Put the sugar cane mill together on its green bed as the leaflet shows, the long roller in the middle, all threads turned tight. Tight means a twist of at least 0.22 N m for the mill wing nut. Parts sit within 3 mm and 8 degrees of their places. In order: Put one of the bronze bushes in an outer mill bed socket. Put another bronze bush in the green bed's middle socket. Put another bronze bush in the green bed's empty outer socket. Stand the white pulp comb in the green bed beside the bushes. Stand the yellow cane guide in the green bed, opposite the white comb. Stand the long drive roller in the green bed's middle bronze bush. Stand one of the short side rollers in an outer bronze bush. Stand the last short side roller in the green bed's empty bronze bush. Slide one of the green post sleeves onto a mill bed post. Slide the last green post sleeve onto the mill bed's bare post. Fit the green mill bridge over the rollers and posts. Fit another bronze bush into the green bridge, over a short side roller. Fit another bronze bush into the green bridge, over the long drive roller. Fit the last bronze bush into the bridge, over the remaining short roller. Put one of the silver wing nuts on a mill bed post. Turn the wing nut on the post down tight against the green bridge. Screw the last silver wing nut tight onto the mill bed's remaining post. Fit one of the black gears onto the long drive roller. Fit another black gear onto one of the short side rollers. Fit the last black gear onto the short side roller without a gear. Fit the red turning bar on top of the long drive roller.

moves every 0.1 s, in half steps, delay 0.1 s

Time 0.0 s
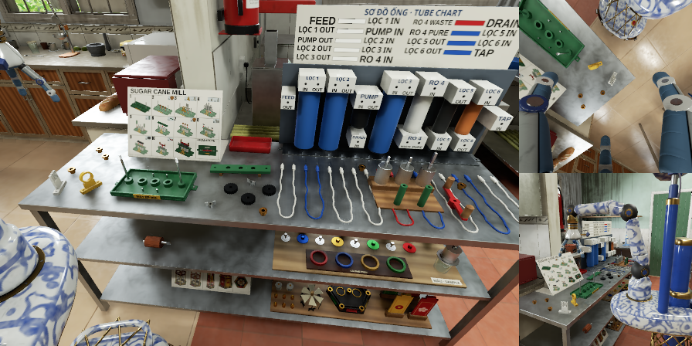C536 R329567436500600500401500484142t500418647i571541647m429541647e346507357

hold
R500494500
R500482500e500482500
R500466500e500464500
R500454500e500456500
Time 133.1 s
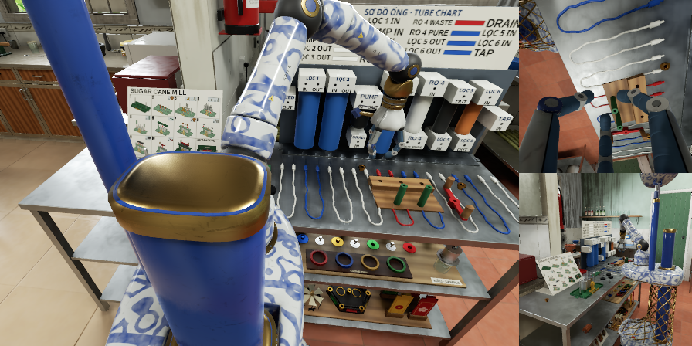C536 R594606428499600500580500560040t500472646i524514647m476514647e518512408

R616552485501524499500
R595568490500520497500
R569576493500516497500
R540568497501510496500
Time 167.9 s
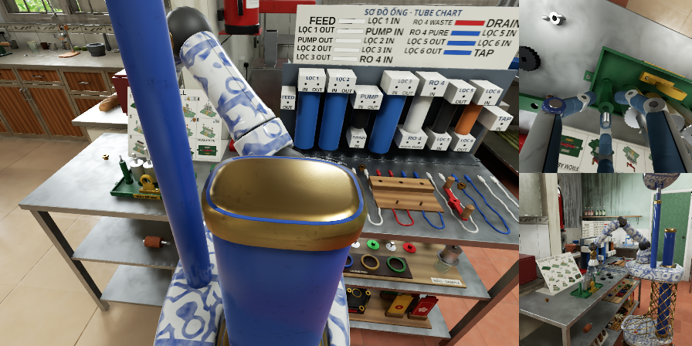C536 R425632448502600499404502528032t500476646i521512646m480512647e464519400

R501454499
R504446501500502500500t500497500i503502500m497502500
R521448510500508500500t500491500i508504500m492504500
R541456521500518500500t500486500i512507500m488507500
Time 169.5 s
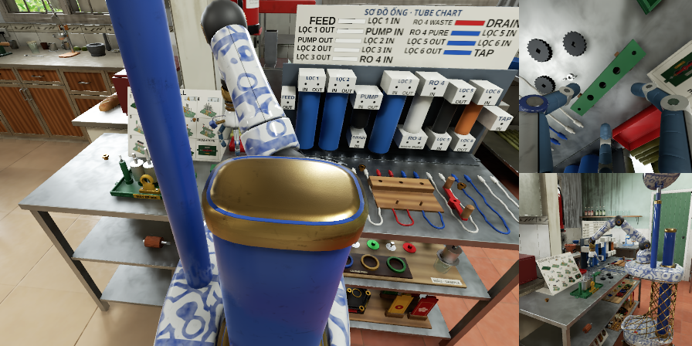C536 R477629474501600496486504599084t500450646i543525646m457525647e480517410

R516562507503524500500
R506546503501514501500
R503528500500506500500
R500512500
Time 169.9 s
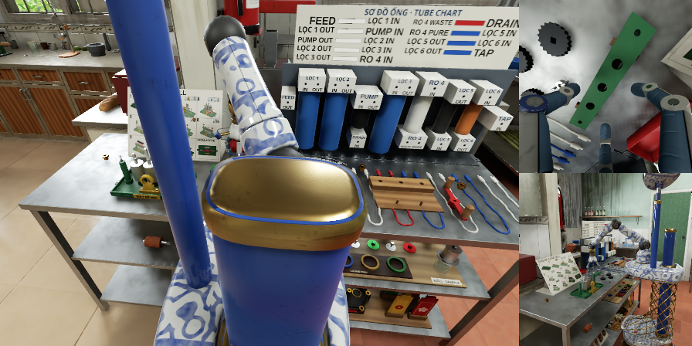C536 R480641475500600496502504600084t500450646i543525646m457525647e480525416

R499504499
hold
hold
hold
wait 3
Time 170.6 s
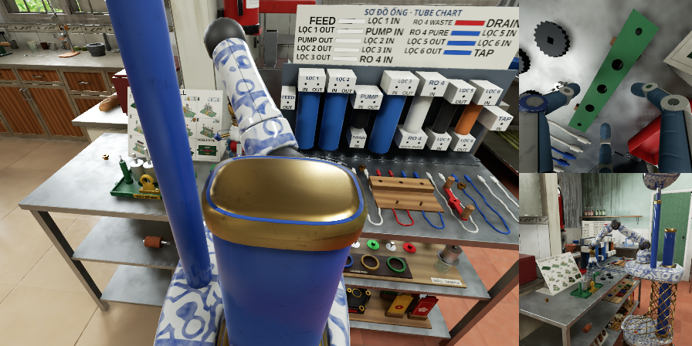C536 R480642475500600496502504600084t500450646i543525646m457525647e480526417

R500504500
R499510499
R496524499
R496538499501502501500
R497544500
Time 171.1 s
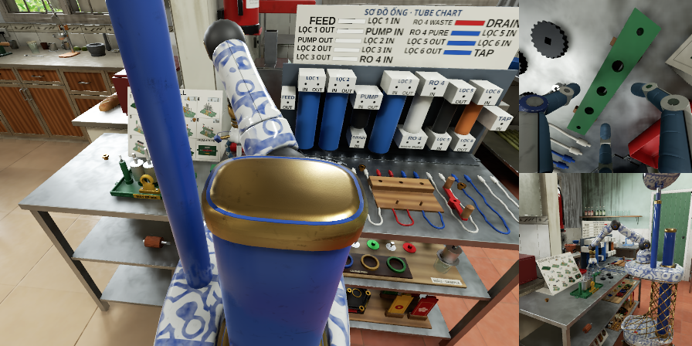C536 R480645475500600496502504600084t500450646i543525646m457525647e479527418

R500540500
R501526499
R500512500
R500506500
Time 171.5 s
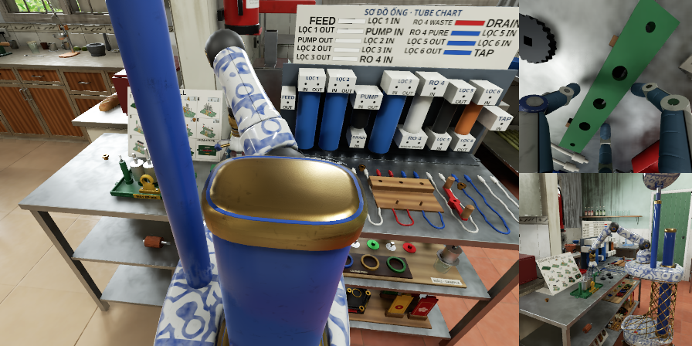C536 R479653475500600497503503600084t500450646i543525646m457525647e479532421

hold
hold
Rt500503500i497499500m502499500
Rt500509500i493496500m507496500
Rt500512500i490494500m510494500
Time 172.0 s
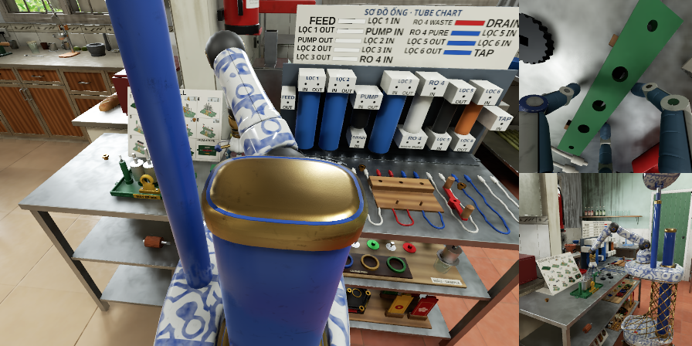C536 R479654475500600497503503600083t500451646i543525646m457525647e479532421

Rt500512500i490494500m510494500
Rt500512500i490494500m511494500
Rt500499500i490494500m510494500
Rt500508498i492495498m508494497
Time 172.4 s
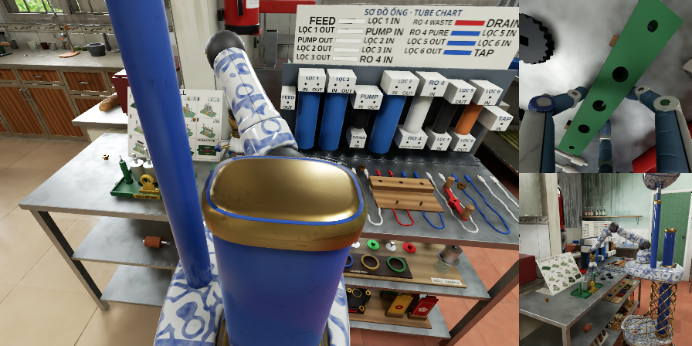C536 R479654475500600497503503600060t500462647i532519647m468519647e479532421

Rt500517494i485489493m515489493
R501498499t500526491i480486489m521485489
R500488500i483485491m517485491
R500478500t500528490i487483493m514483492
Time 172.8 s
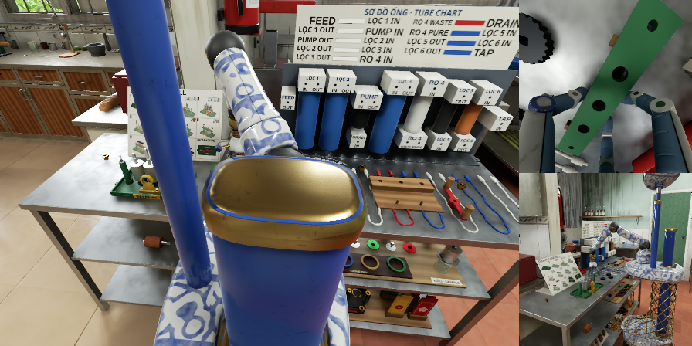C536 R479654475500600497503503600046t500463646i522517644m478517644e479532421

R500472500t500526492i492483495m508482494
R501472499i493482495
R500476500t500526491m507481494
hold
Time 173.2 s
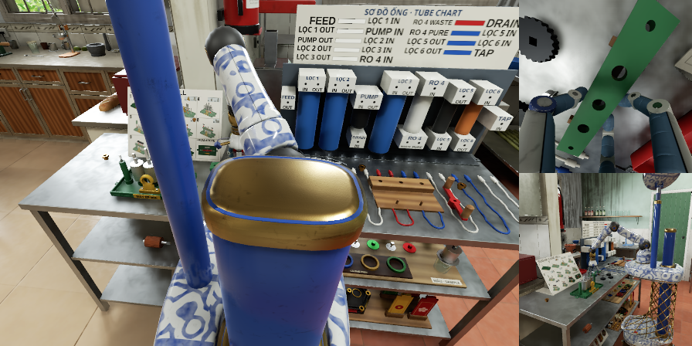C536 R479650475500600497503503600043t500462647i519516644m481516644e479530420

Ri494482494m506481494
Ri485487491m515487491
hold
R501490499
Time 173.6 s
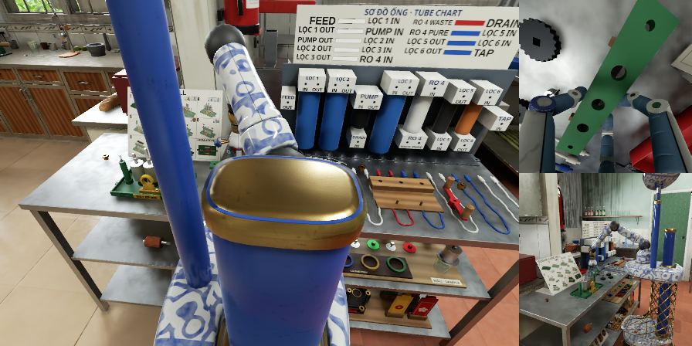C536 R479649475500600497503503600042t500462647i519516644m481516644e479529419

R500486500
R500476500i491486493m509485493
R499464499
R497446497
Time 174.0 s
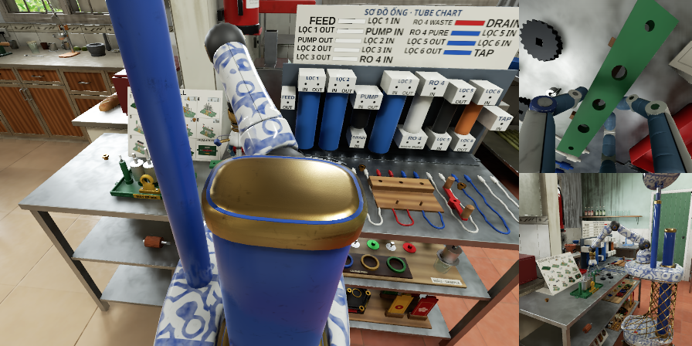C536 R479647475500600497503503600038t500463647i514516642m486516642e480528418

R492430497
R483414494497502500500i492485494e493462465
R473402493
R455398489500502500500
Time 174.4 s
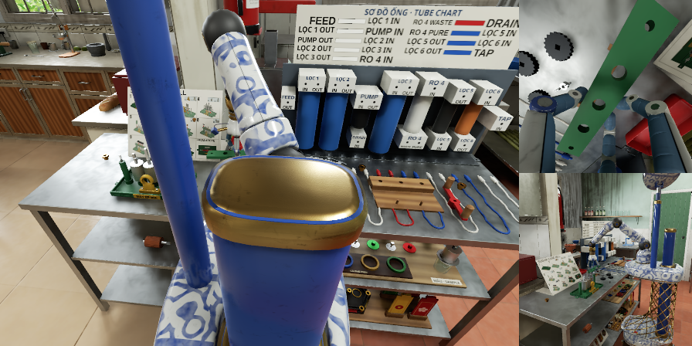C536 R477633474500600497504503600038t500462647i514516642m486516643e479520413

R441402483500504500500i493485494m508484494
R421416478
R407432475499502501500
R392450472499504501500
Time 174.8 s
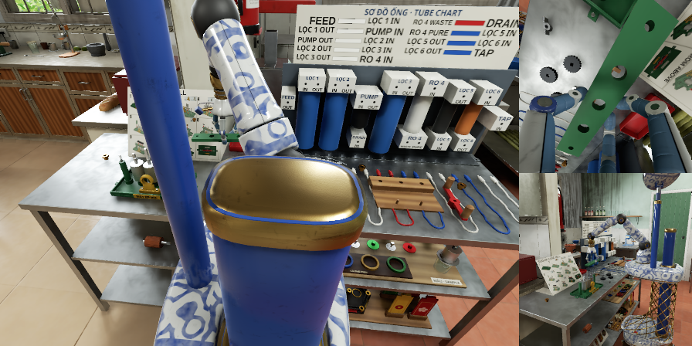C536 R465614471499600497506503600038t500462647i514516643m486516643e477512402

R387466469
R384482469499502501500i493484494m507483493
R381490469500502503500
R381496467500504503500e448528485
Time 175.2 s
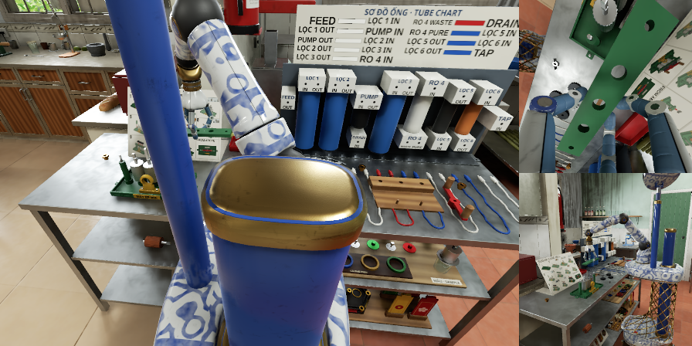C536 R440606465499600497508503600038t500462647i514516643m486516643e469513397

R381496467
R390496469
R405498474500502500500
R421502478
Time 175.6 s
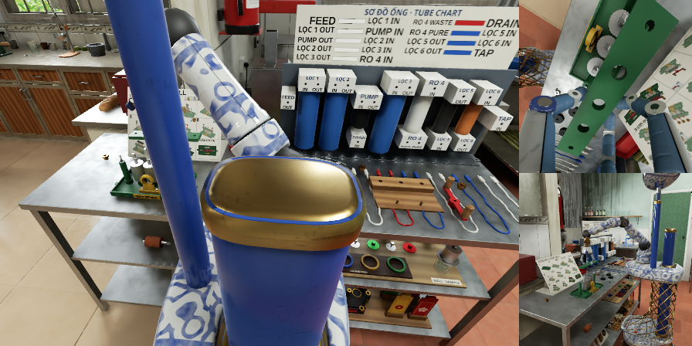C536 R415607458499600497510503599038t500462647i514516643m486516643e458520394

R436506482500500503500i494483493
R460512489
R482516496
R494512497i494484494m506483493
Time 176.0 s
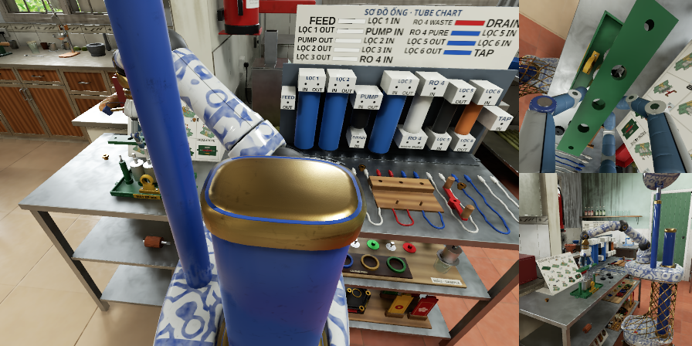C536 R401609454499600497511503599038t500462647i515516643m486516643e452528394

R499502499
R501496499
hold
hold
